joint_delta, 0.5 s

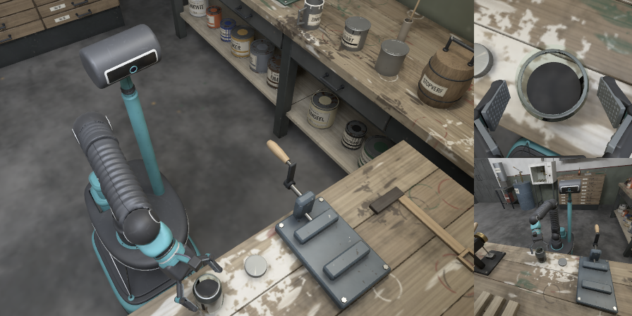R joints 3 -6 96 24 53 -36, 584 49 80, 63 29 -72, 42 -91 0, 96. Torso joints 146. Camera 877 -62 990, -51 35 -79, 56 83 0

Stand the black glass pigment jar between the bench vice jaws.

R494510499499489502464
